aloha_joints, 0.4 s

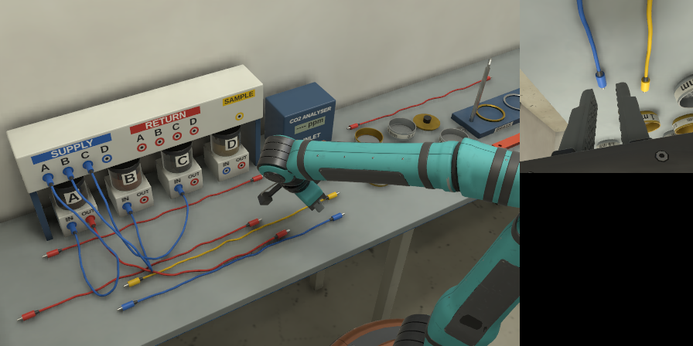R joints -40 -17 127 -26 85 123, 391 147 83, 11 -49 -87, 98 21 0, 20. Camera -466 633 1056, 69 -27 -67, -36 -93 1
[-0.698, -0.303, 2.220, -0.462, 1.489, 2.155, 0.19]

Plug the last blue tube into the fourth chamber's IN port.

[-0.649, -0.320, 2.247, -0.457, 1.495, 2.179, 0.19]
